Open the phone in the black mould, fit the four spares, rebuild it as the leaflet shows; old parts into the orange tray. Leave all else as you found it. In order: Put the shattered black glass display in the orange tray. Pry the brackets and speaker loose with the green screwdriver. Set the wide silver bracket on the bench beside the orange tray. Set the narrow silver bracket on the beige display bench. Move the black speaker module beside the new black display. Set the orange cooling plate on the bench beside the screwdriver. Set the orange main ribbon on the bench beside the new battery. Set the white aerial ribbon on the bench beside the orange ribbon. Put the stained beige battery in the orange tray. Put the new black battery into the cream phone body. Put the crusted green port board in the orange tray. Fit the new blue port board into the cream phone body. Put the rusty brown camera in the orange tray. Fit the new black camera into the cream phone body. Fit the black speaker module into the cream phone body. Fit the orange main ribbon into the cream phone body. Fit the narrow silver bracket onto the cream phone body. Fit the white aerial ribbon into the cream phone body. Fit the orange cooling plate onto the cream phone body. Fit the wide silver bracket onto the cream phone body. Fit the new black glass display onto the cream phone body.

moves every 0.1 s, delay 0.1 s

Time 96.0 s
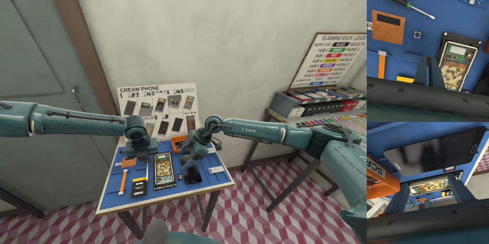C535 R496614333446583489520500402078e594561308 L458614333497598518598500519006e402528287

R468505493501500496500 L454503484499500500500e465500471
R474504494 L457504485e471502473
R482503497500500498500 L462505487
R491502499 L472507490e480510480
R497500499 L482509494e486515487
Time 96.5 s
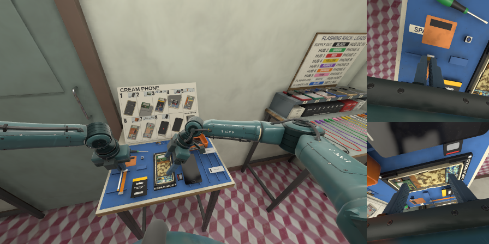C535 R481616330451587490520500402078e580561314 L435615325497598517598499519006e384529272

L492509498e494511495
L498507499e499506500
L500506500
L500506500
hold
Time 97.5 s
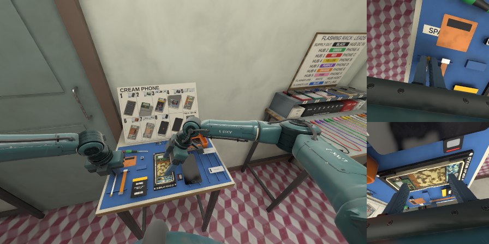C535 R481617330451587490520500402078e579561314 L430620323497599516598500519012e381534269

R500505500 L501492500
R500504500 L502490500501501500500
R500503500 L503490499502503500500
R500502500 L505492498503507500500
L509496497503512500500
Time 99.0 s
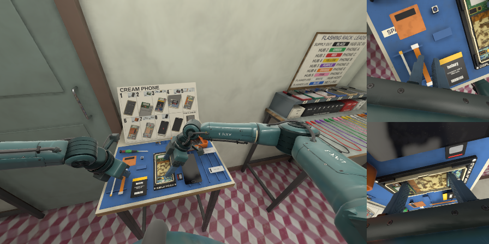C535 R481619330451587490520500402078e579563314 L444613319514594532591500459017e378532264

L513500496504517497500
L513500496504517497500
L513500496504517497500
L513500496504517497500e499499499
L513500496504516496500
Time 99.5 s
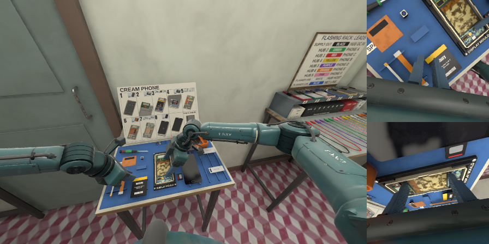C535 R481619330451587490520501402078e579563314 L451613316529590532573500432017e376534262

L513500496503516496500
L513501495502517496500e498507499
L513501495502517496500e499512500
L513501496502517495500
L513501496503517495500
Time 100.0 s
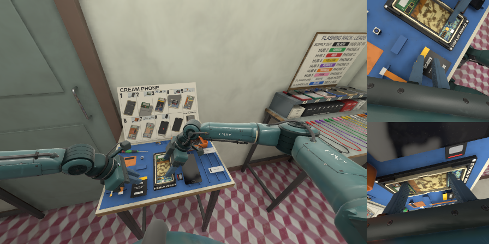C535 R481620330451587490520500402078e579563314 L458613313544586525548500413017e375536262

L512501496503516496500
L510501496502514496500
L508501497501511497500
L506501498501508498500
hold
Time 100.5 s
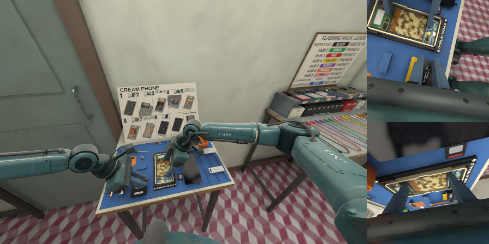C535 R481620330451587490520500402078e579563314 L464614311556581514523501403017e376541264

L501500499
hold
L500500500
R500502500500500500492 L500500501500501500540
L500500501500501500540
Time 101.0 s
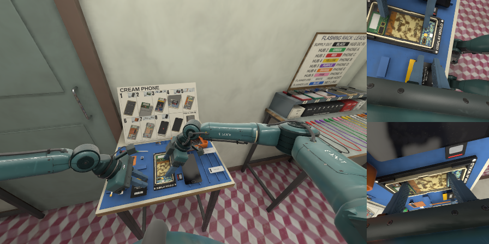C535 R481620330451587490520500402078e579563314 L465614311557581513520501402017e376541264

L500501500500500500540
L500502500500500500540
L500502500499500500540
R500500500 L500502500499500500534
R500499500 L500503500
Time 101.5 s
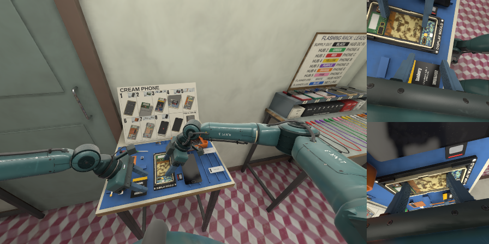C535 R481620330451587490520500402072e579563314 L465614311558581512519501402055e376542264

R500497500 L500505501
R500494500 L500506501
R500491500 L500505500
R500490500 L500504499
R500493500 L500504500
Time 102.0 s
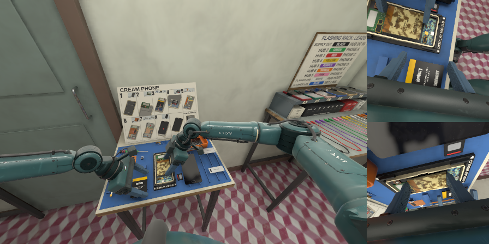C535 R481617330451587490520500402072e579562314 L465617311558581512519501402080e377543265

L500504500
hold
hold
hold
hold
R503498504500505500500 L500500500500500501489
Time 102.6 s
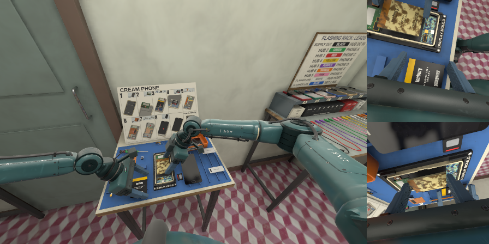C535 R481616330451587491520501402072e580561314 L465618311558581512519501402080e377544265

R508495509500511500500
R513493515500517500500
R517491520500522500500 L500500500
R521490523500527500500 L500497500
R523489526500530500500 L500493500
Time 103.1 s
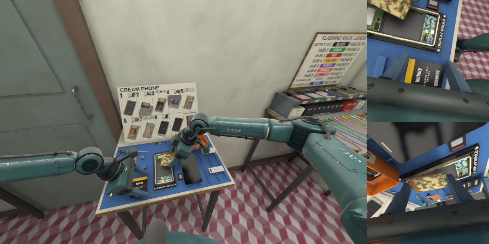C535 R487612337451587505491501400072e585559312 L465618311557581511519501402071e377543265

R524490527500531500500 L500491500
R524492527500532500500 L500492500e498494498
R524496527500532500500 L500495500e499495499
R523499527500532500500 Le500498500
R524502527500532500500 L500500500
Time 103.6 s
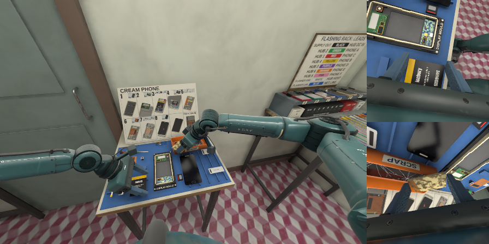C535 R500609352462587532437501422072e592555310 L465615311557581512519501402071e377542265

R523502527501531500500
R522504524500528500500
R519504521500525500500
R514503517500520500500e495499503
R509502512500514500500
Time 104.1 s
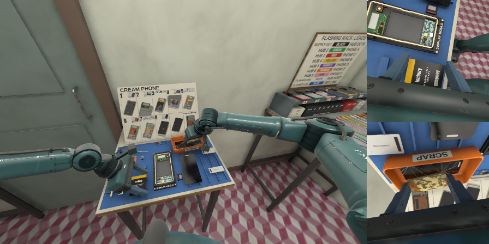C535 R512610365483586547406501465072e591557310 L465614311557581512519501402071e377541265

R505500506
hold
hold
hold
R500500500500501500500
